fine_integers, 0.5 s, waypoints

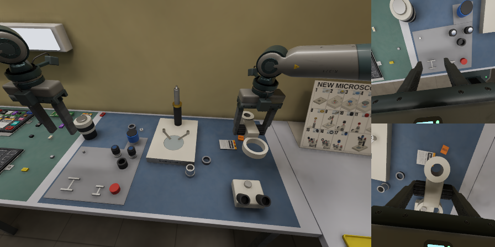R 603 -188 156, -1 0 -100, 8 -100 0, 92. L 495 445 213, 0 0 -100, -1 -100 0, 61. Base. Camera 140 8 579, 75 7 -66, 9 -100 0
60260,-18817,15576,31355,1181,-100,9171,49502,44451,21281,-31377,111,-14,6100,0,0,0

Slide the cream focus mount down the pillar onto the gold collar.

66097,-2766,25715,31391,192,24,8160,49461,44493,21304,-31382,112,-26,6100,-3,-9,2
